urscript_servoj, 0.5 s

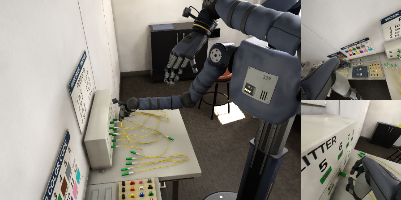R joints 9 24 25 74 -22 -71 103, 447 -657 950, 39 -20 -90, -46 -89 0, 2, tips 17 34 105, 19 58 107, 7 44 63, -10 41 57, -22 40 52. L joints 129 5 -83 93 92 -97 88, 433 -87 1471, 0 0 -100, -100 0 0, 96, tips 15 12 123, 21 -106 124, 4 -106 125, -13 -107 122, -28 -104 102. Torso joints 911. Base. Camera 863 418 1787, -44 -73 -53, -84 54 -5
servoj([0.1645, 0.4151, 0.4279, 1.2979, -0.3786, -1.2472, 1.8007]) # right
rq_move(250) # right
set_thumb([0.017, 0.034, 0.105]) # right
set_index([0.019, 0.058, 0.107]) # right
set_middle([0.007, 0.044, 0.063]) # right
set_ring([-0.010, 0.041, 0.057]) # right
set_little([-0.022, 0.040, 0.052]) # right
servoj([2.2429, 0.0939, -1.4551, 1.6312, 1.6057, -1.6875, 1.5415]) # left
rq_move(0) # left
set_thumb([0.015, 0.012, 0.123]) # left
set_index([0.021, -0.106, 0.124]) # left
set_middle([0.004, -0.106, 0.125]) # left
set_ring([-0.013, -0.107, 0.122]) # left
set_little([-0.028, -0.104, 0.102]) # left
set_torso([0.911])
set_base([0.000, 0.000, 0.0000])

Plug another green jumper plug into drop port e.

servoj([-0.0284, 0.3291, 0.4735, 1.6808, -0.3579, -1.4146, 1.7387]) # right
rq_move(242) # right
set_thumb([0.018, 0.034, 0.105]) # right
set_index([0.018, 0.061, 0.107]) # right
set_middle([0.007, 0.043, 0.073]) # right
set_ring([-0.010, 0.040, 0.066]) # right
set_little([-0.021, 0.040, 0.059]) # right
servoj([2.2414, 0.0964, -1.4560, 1.6326, 1.6043, -1.6863, 1.5403]) # left
set_base([0.000, 0.000, -0.0006])
